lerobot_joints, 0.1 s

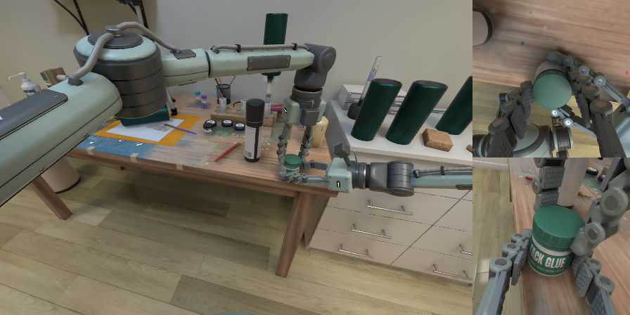R joints -68 111 35 113 44 18 -146, 567 -181 712, 55 76 -34, 81 -59 0, 48. L joints 100 -12 -97 54 103 -88 -109, 571 -181 761, 1 0 -100, 10 -100 0, 47. Torso joints 194. Camera 155 -4 1069, 80 -4 -60, -5 -100 0
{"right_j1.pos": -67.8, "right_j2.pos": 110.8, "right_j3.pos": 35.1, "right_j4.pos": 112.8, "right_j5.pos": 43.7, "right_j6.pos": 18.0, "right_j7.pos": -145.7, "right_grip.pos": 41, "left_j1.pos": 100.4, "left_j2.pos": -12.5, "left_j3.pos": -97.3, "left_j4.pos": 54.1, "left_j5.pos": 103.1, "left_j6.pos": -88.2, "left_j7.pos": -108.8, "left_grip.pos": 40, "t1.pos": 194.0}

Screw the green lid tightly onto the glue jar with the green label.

{"right_j1.pos": -66.9, "right_j2.pos": 111.8, "right_j3.pos": 33.7, "right_j4.pos": 111.6, "right_j5.pos": 42.6, "right_j6.pos": 19.8, "right_j7.pos": -144.2, "right_grip.pos": 32, "left_j1.pos": 100.5, "left_j2.pos": -12.6, "left_j3.pos": -97.3, "left_j4.pos": 54.0, "left_j5.pos": 103.2, "left_j6.pos": -88.7, "left_j7.pos": -109.9, "left_grip.pos": 32, "t1.pos": 193.9}
